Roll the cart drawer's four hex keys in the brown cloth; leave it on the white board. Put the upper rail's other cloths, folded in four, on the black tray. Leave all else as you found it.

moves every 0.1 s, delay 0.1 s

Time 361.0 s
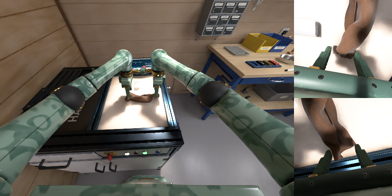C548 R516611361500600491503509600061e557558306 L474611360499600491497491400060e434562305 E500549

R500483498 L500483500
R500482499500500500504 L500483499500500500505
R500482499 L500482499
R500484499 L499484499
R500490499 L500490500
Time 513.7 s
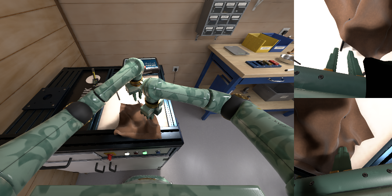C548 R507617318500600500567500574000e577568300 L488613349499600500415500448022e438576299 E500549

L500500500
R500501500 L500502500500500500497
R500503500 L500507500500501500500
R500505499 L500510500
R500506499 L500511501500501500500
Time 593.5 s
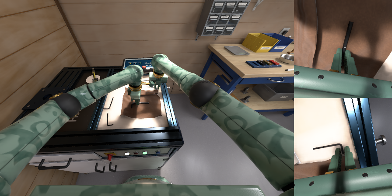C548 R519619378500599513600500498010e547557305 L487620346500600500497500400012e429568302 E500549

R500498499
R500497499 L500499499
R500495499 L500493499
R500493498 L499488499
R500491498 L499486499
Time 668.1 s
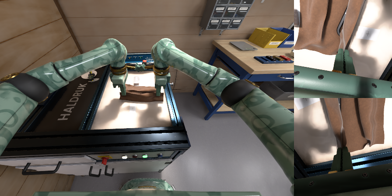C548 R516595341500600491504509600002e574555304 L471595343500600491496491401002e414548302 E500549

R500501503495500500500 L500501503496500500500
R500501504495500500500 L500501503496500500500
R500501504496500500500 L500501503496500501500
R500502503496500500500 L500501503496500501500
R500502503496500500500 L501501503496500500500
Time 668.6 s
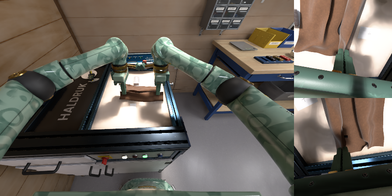C548 R516596343499598482503518598002e570554305 L471596345499598482497482402002e418547304 E500549

R500501503496500500500 L500501503495500500500
R500501503496500500500 L500502503496500500500
R500502503496500500500 L500502502496500500500
R500503502497500500500 L500502502496500500500
R500502502497500500500 L500502502496500500500
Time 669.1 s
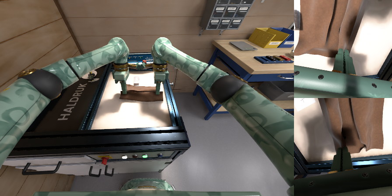C548 R516597345499597474503526596002e565553306 L471597346499597474496474404002e424547305 E500549

R501502502496500500500 L500502502497500501500
R501502503496500500500 L501501502497500500500
R500502503496500500500 L500501503496500500500
R500502502497500500500 L500502502496500500500
R500503502497500500500 L500503502497500501500
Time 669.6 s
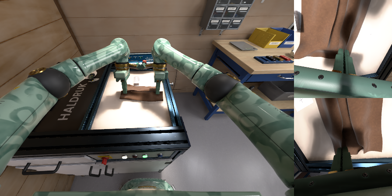C548 R516599347499594467503533594002e559551306 L471598348499595468497468405002e429547306 E500549

R500503501497500500500 L500503501497500501500
R499502501497500500500 L500502501497500500500
R500502501497500500500 L500502501497500500500
R500503501498500500500 L500502501497500500500
R500503501498500500500 L500502500498500500500
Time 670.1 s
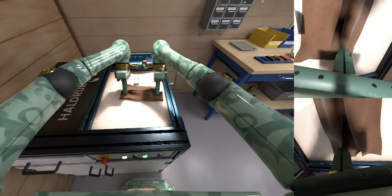C548 R516601348499592461503539592002e553550306 L471600349499592461497461408002e436547307 E500549

L500501500499500500500
hold
hold
hold
R500500502501500500500 L500500500
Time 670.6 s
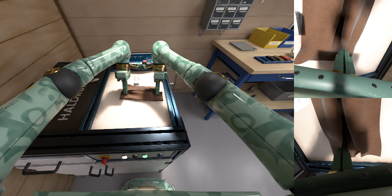C548 R516601348499591460503540591002e550550305 L471601349499592460497460409002e438547307 E500549

R500501504502500500500 L500501502501500500500
R500502505503500500500 L500502502502500500500
R501502505504500500510 L500502502503500500510
R501502504506500500506 L500502502506500500506
R500501503508500500500 L500502503508500500503
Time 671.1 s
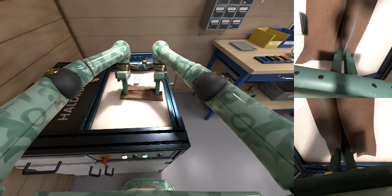C548 R516602350499593463503537593012e549550305 L471601351499593462497462407007e438547307 E500549

R500500502508500500505 L500500503509500500500
R500500502508500500510 L500499502509500499505
R500500502508500500500 L500500503509500499500
R500500503508500500512 L500500503509500500500
R501500503508500500500 L500499504508500500500
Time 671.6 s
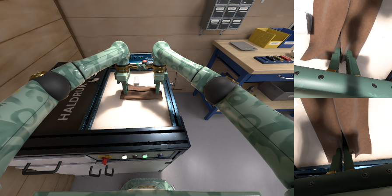C548 R516603352499598478503522598006e559554306 L471602352499598478496478403015e428549306 E500549

R500499503507500500500 L501499505507500499504
R500498504507500500500 L501499505507500499500
R500499504507500500500 L500499504506500500500
R500499502 L500499502504500500500
R500499500501500500503
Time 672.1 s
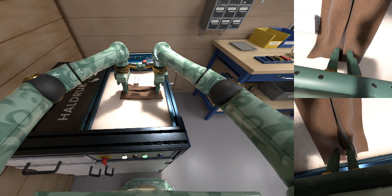C548 R516602354500600492503508600018e565556305 L471602355500600492496492400019e424550305 E500549

hold
hold
R500500499500500500497
hold
hold
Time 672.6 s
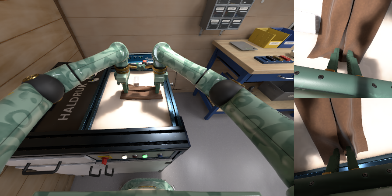C548 R516602354500600493503507600018e565556305 L471602355500600493496493400019e423551305 E500549

hold
R501494501501500500505 L499494501501500500503
R501489501502500500508 L499489502503500500506
R501486501503500500500 L499487502503500500500
R501486502503500500500 L498488502503500500500
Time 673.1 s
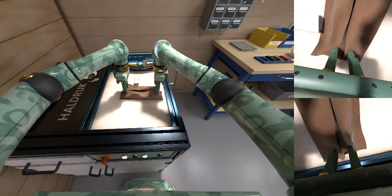C548 R516600355500600495503505600026e566555305 L471599356500600496496496400025e422549305 E500549

R502487502503500500500 L498488502503500500500
R501488502503500500505 L498488503503500500505
R501491507 L497491509
R501494513501500500503 L495495516500500500503
R501497517 L494497520
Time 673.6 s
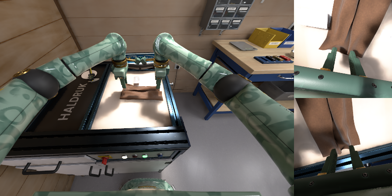C548 R517594358500600500503500600034e567552306 L470593360500600500496500400033e421546305 E500549

R502497515 L494497519
R501498508 L497498511
hold
R500499500 L500499500
hold
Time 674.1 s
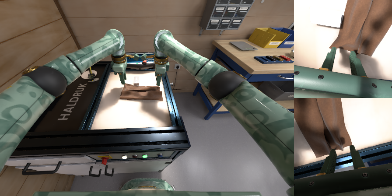C548 R518593363500600500503500600034e562549306 L468593366500600499496499400033e427545306 E500549

R500500500500500500503 L500500500
R500505501 L500504502500505500500
R501510503 L500509504500509500503
R501512504499500500500 L500511506500511500500
R501512503 L500511506499512500500
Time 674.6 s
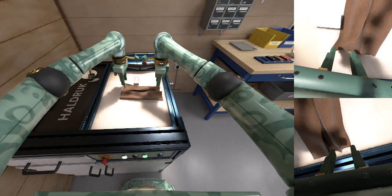C548 R518596364500600499503501600037e561550306 L468595368500600499487499401036e429546306 E500549

R501512503 L500511506499511500500
R501511503500500500503 L500510505500510500500
R500509502 L500508503500507500500
R500507500 L500507501
R500506499 L501506500
